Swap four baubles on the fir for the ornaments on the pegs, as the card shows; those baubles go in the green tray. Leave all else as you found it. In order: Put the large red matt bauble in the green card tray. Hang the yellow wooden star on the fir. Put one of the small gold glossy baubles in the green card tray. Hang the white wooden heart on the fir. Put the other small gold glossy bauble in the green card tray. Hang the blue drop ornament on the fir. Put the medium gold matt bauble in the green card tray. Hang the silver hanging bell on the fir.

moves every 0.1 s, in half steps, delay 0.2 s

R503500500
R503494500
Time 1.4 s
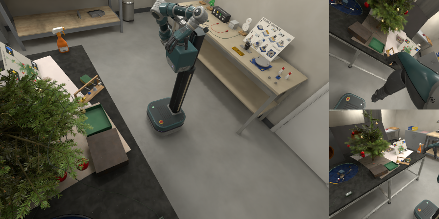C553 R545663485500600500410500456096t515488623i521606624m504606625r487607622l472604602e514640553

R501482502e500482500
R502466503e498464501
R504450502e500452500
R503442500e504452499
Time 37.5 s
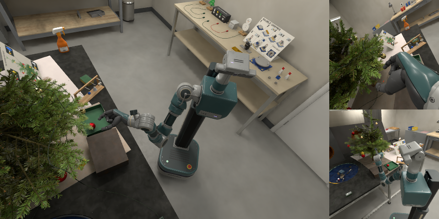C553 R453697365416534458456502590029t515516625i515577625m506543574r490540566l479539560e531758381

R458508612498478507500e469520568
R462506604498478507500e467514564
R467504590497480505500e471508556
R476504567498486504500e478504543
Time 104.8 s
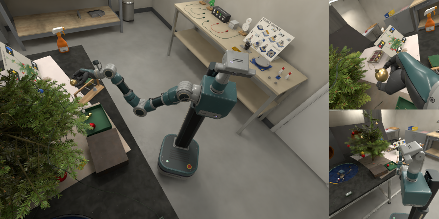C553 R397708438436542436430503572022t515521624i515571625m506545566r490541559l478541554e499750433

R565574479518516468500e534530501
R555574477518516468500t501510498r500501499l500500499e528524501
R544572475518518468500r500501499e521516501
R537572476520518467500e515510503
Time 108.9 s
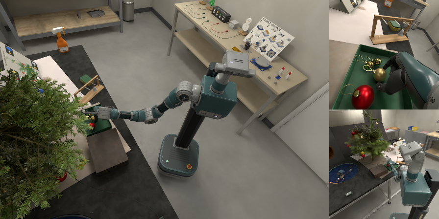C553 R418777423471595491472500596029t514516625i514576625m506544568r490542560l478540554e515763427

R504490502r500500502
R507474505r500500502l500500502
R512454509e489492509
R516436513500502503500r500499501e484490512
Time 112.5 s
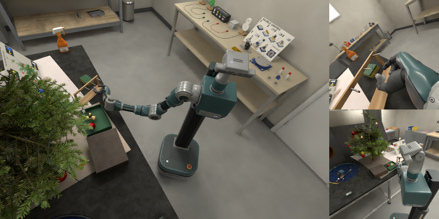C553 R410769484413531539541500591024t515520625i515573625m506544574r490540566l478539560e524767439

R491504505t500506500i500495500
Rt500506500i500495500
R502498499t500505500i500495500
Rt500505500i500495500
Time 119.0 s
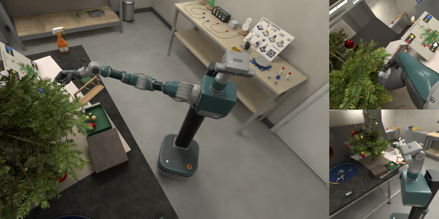C553 R380702422460526412409500541005t515534624i516562626m506545563r490543556l478542551e497727470

R494498477
R494498479
hold
R502500496
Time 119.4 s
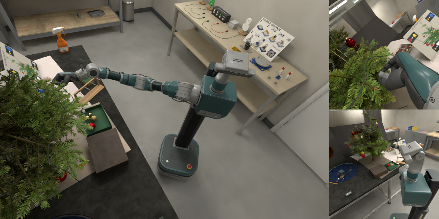C553 R378702417460525412409500541005t515534624i516562626m506545563r490543556l478542551e495726468

hold
hold
R503506498
R503512498t501509498i501490497
R502510499t500503499i500497499
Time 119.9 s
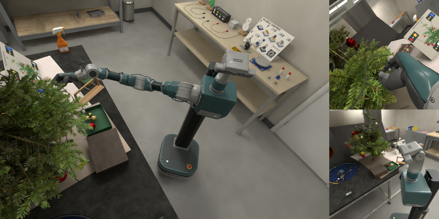C553 R378702417460525412409500541005t515534624i516562626m506545563r490543556l478542551e494725467

R503504500t500499500i500501500
Rt500499500i500501500
Rt500499500i500502500
Rt500498500i500502500
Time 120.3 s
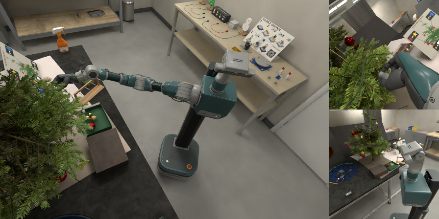C553 R378704417460526412409500541007t515532625i516563626m506545563r490543556l478542551e494726467

Rt500494500i500505500m500500502r500499501l500499501
Rt500489500i500510500m500499505r500498504
Rt500489500i499509500m500500506l501498505
Rm500500506r500499507l501499504
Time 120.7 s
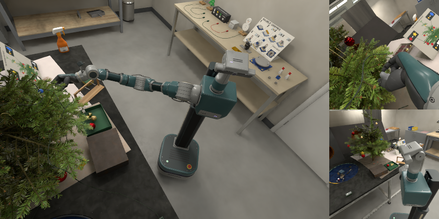C553 R378704417460526412409500541011t515529625i516566626m506545563r490542556l478542551e495726467

Rt500495500m500500505
Rt500496500m500499505r500500504l500499504
Rr500500502l500499504
Rt500496500
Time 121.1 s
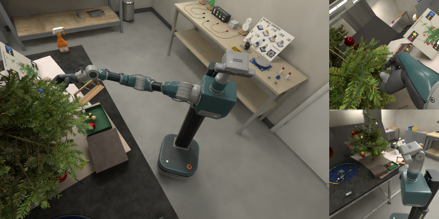C553 R378704417460526412409500541025t515520624i515575626m506544571r490540564l479540556e495726467

R506496501r500500501
R510494513
R517490528
R525490544t500499500
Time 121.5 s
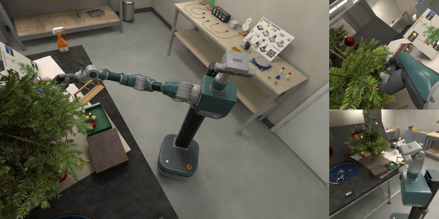C553 R378704417460526412409500541026t515518624i515575626m506544574r490540566l478539559e495726467

R530490558t500501500e521504527
R535494574t500502500
R539496581
R539500581
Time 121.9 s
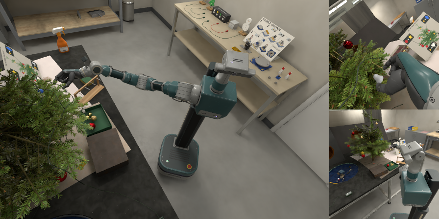C553 R382703425460526412409500541028t515517624i515575626m506544574r490540566l478539559e498728471

R536498571500500500500
R528498555
R518498536
R511500517
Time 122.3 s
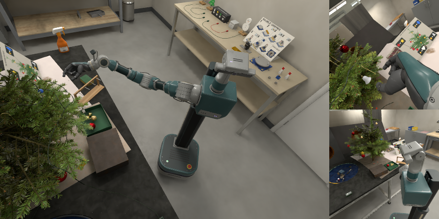C553 R390702443460525412409500541026t515518624i515575626m506544574r490540566l478539559e505731477

hold
hold
hold
hold
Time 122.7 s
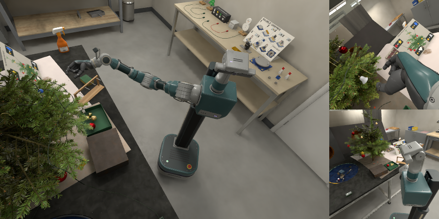C553 R391703447460525412409500541026t515518624i515575626m506544574r490540566l478539559e507731479

hold
R502498496
hold
R502498496
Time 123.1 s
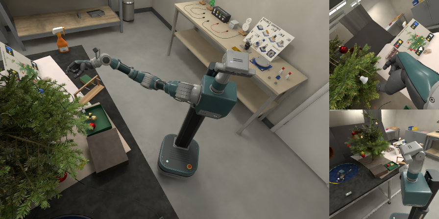C553 R391703447460525412409500541026t515518624i515575626m506544574r490540566l478539559e507731479

hold
hold
hold
hold
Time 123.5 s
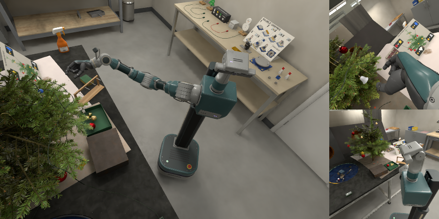C553 R391702447460525412409500541026t515518624i515575626m506544574r490540566l478539559e507731478

hold
hold
hold
hold
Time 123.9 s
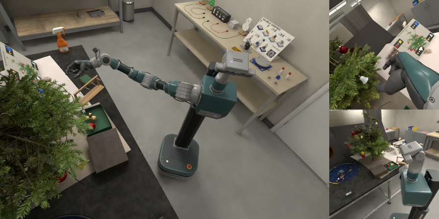C553 R391702447460525412409500541026t515518624i515575626m506544574r490540566l478539559e507731478

hold
hold
hold
hold
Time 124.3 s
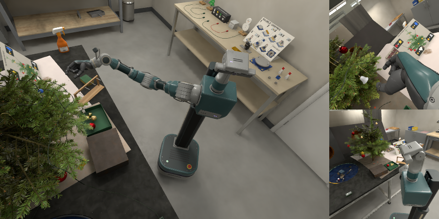C553 R391702447460525412409500541026t515518624i515575626m506544574r490540566l478539559e507731478

hold
hold
hold
hold
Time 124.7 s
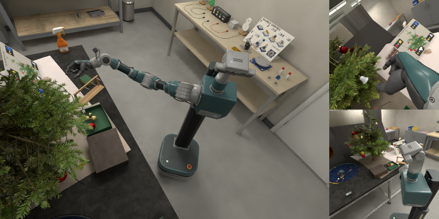C553 R391702447460525412409500541026t515518624i515575626m506544574r490540566l478539559e507731478

hold
hold
hold
hold
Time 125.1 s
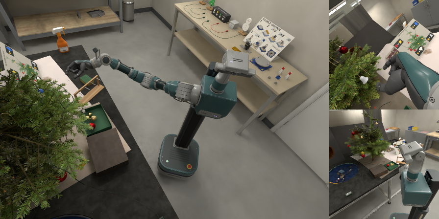C553 R391702447460525412409500541026t515518624i515575626m506544574r490540566l478539559e507731478

done
